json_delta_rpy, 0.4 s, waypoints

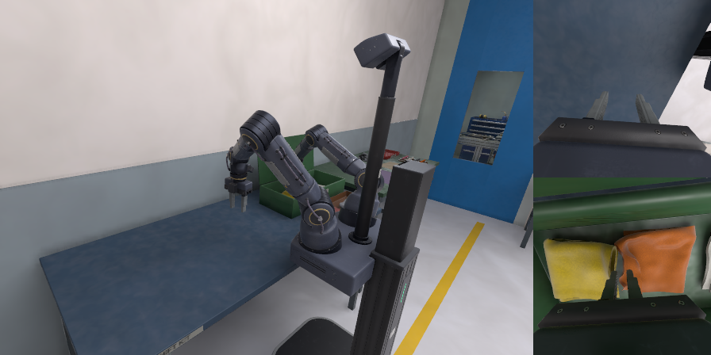R 585 -334 865, 1 0 -100, 0 -100 0, 16. L 393 269 1012, 0 0 -100, -98 -17 0, 50. Base. Camera -420 956 1523, 65 -68 -33, -71 -71 6

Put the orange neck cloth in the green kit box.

{"right": {"position": {"x": -9.1, "y": -11.5, "z": 34.9}, "rotation": {"roll": -0.2, "pitch": 0.2, "yaw": 0.0}, "grip": 0.24}, "base": {"forward": -0.1, "left": -0.2, "turn_left": 0.0}}
